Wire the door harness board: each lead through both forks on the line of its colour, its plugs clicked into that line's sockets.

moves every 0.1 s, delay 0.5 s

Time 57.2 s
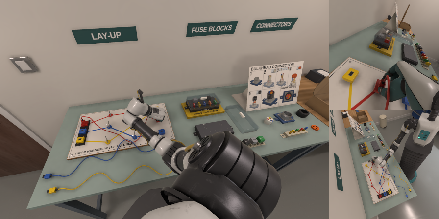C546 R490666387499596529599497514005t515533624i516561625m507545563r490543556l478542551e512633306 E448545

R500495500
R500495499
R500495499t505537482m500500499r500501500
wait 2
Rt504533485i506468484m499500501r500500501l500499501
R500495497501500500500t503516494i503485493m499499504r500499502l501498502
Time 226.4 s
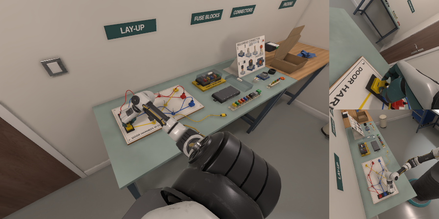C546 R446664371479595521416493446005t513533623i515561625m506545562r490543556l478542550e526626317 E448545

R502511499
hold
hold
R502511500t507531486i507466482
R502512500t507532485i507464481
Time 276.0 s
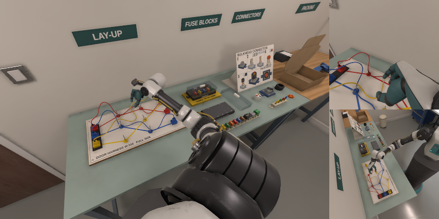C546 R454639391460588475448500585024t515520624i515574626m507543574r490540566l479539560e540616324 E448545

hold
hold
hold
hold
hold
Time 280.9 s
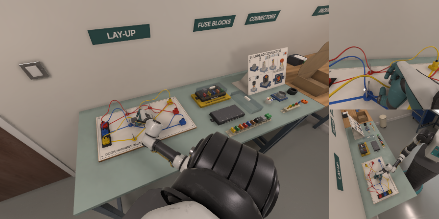C546 R454668384438574525506473596012t517528606i518566608m507544574r490540566l479539560e537639289 E448545

Rt500505500i500495500
hold
Ri500495500
Ri500495500
Rt500501500i500495500
Rt500502500i500495500
Rt500503500i500495500
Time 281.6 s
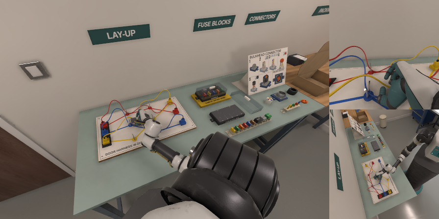C546 R454669385438574525506473596009t517530606i518564608m507544574r490540566l479539560e536639289 E448545

Rt501503500i501495500
Rt501503500i501495500
Rt500503500i501495499
Rt500504500i501495499
Rt500505499
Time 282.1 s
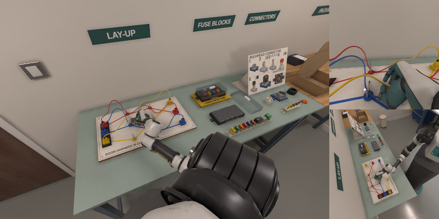C546 R454669385438574525506473596001t517534606i518556608m507543574r490540566l479539560e536639289 E448545

Rt500501499i500499499
Rt500504497i500495496r500500499l500500499
Rt500507496i501493495m500500497r500500497l500500498
Rt501509495i502491494l500500497
Rm500500497r500500497
Ri501492495m500500497r500500497l501500497
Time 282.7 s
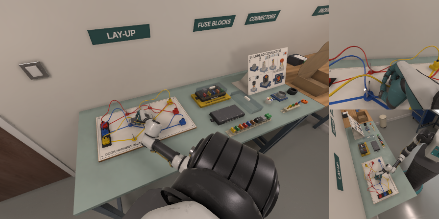C546 R454669385438574525506473596000t518537608i520552609m507544574r490540566l479539560e536639289 E448545

Rm500500497r500500497
Rm500500497r500500497l501501498
Rm500500497r500500497l500500498
R499498499m500500497l500500498
R499492500498497496500m500500497r500501497l500501498
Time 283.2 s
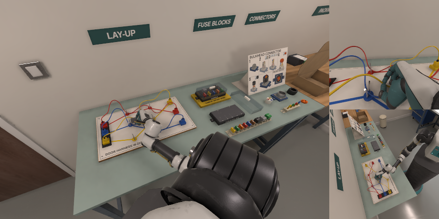C546 R454669385438574525506473596000t518537607i519551608m507544570r490540563l479539557e536639289 E448545

R499484501496494492500
R499474501494490486500m500501498l500501499
R499471498493487481500r499501499
R499472491492485479500l500501499
R501479483491485479500r499501499
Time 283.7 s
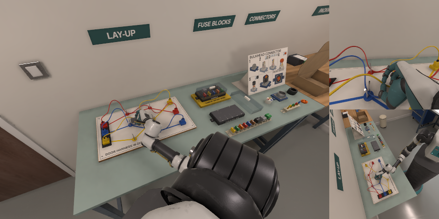C546 R454669385438575525506473596000t519537607i521551608m507544565r491540559l479539553e536639289 E448545

R503486473491484478500r500502499
R505492466491484478500l500501500
R506498461491485479500
R506499460491485479500
R506500460491485478500
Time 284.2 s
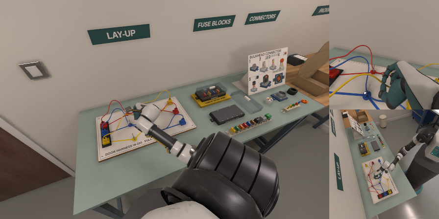C546 R454658382458590505481486597000t519537607i521551608m507545563r490541557l479541551e536635299 E448545

R505501463492486479500
R503508474495490485500
R501514486497495492500
R501511495
hold
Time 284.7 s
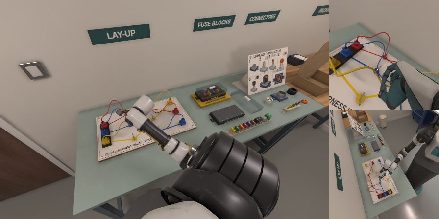C546 R459656364494599484455511589000t519537607i521551608m507545563r490543556l478542551e529636300 E448545

hold
R500499499
hold
hold
hold
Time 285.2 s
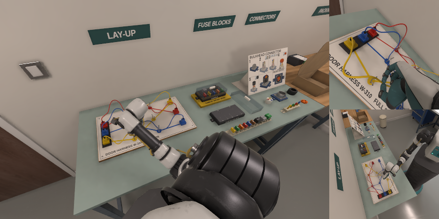C546 R461660356514597478448526582000t519537607i521551608m507545563r490543556l478542551e519638295 E448545

R499499498
hold
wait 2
R500503499
R500508500
R500515500
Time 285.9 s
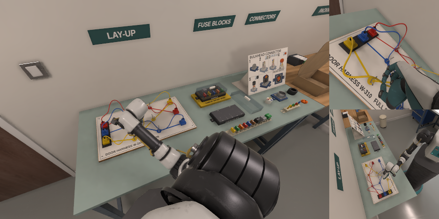C546 R461661355514597478449526582000t519537607i521551608m507545563r490543556l478542551e519638294 E448545

R500520500
R500522499
R501522499
R501517499
R501512500
R500506500
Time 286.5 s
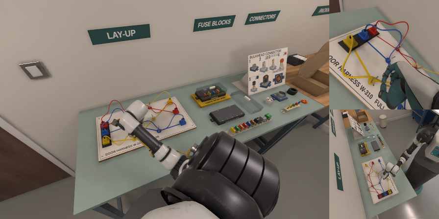C546 R461664356514597478449526582000t519537607i521551608m507545563r490543556l478542551e520639293 E448545

hold
hold
R499499500
hold
hold
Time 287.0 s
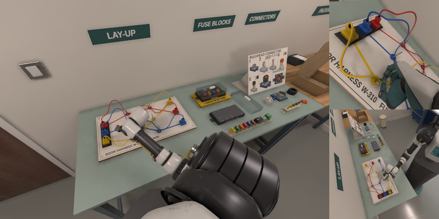C546 R461674356514597478449526582000t519537607i521551608m507545563r490543556l478542551e521640291 E448545

R500499499
R499499499
hold
hold
hold
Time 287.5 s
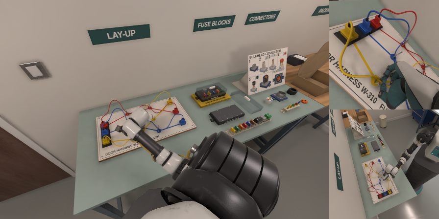C546 R461674356513597478449525582000t519537607i521550608m507545563r490543556l478542551e521640291 E448545

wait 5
Rt499507497i499494496
Rt499498499i498504498m500499504r500499504l500499501
Rt498487501i497517500m500498508r500496505l501499504
Rt498484501i497523500m500499507r500498508l501498505
Rt499485501i497523500r500499506
Ri498518500m499501505r500500504
R500500500t500497499i498513500r500500502l500500502
Rt500499499
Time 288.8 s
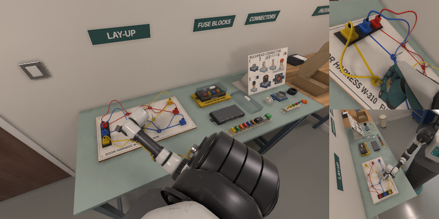C546 R461674356514597478449526582000t518537606i519552608m507544564r490543557l478542551e521640291 E448545

Ri499506501l500500502
Ri499504502
Ri499503503
Ri499502503l500499501
Ri499501503
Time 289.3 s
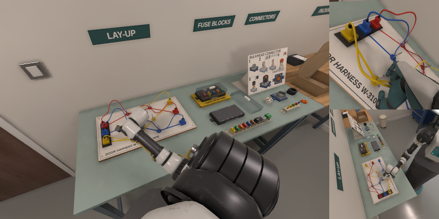C546 R461674356513597479449525582026t516519607i516577606m506544574r490540565l479540557e521640291 E448545

R500501499t500501500i500498502
R501494498t500502500i500498501m500500499
R502485498t500504499i501495499m500500497r500500498l501500498
R502468499t500506499i501493498r500500497
R502454500t500507499i501493498m500500497r500500497l501501497
R506448505498497499500t500497501i500501501m500500502r500500502l500500502
R511448512495494498500t500495501r500500502l500500502
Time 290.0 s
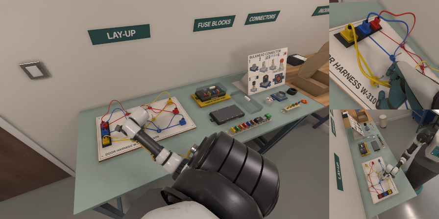C546 R461673357513597479448525582027t516519606i516578608m506544575r490540566l478539559e521640291 E448545

R519453524491489497500r500500502
R526459533487485497500r500500501l500500501
R533464540485484498500
R536468542484487501500
R538473543484491506500
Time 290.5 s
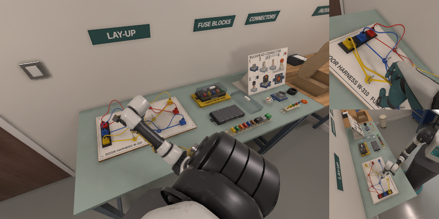C546 R463655358515596477447527580020t516523606i517572607m506544573r490540565l479539558e522637298 E448545

R539477545485494511500
R541483546487498516500
R542489546490502520500
R543495544494507523500
R541501540498510525500
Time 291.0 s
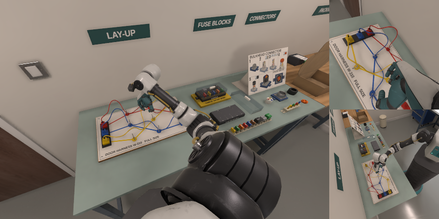C546 R478637374524589461432544558024t516520606i517574608m506544574r490540566l479539560e536615326 E448545

R539506536502512525500
R534511531504513523500
R527512524505512518500
R519510517504509514500
R510505508503505508500
